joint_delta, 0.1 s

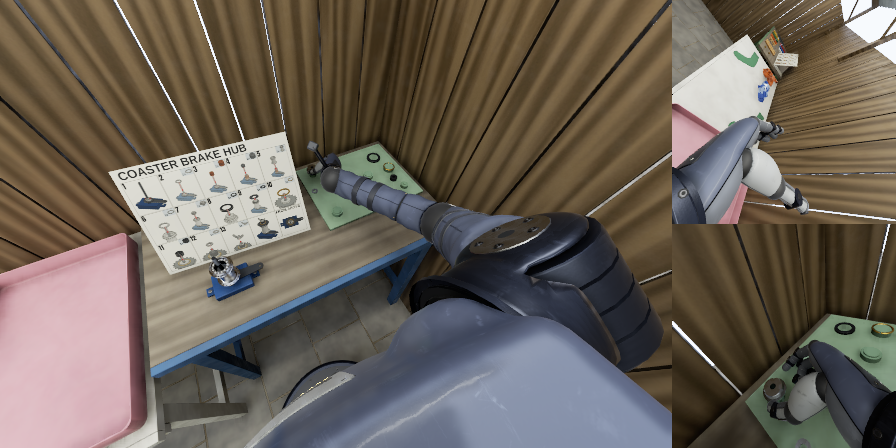R joints 29 36 -37 72 -10 -48 135, 697 -391 912, 73 21 -65, 28 -96 1, 32, tips 15 14 124, 15 79 125, 6 43 74, -10 40 66, -22 39 60. L joints 28 16 24 143 -5 -95 114, 477 444 1338, 100 1 7, -2 -92 40, 96, tips 15 12 123, 21 -106 124, 4 -106 125, -13 -107 122, -28 -104 102. Torso joints 817. Base. Head -36 55. Camera 109 -43 1518, 47 -34 -82, -59 -80 0

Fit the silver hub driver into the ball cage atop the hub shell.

R515476498456485518503494t500504500i500495500m500500500r500500499l501500500 B500500500 E501500
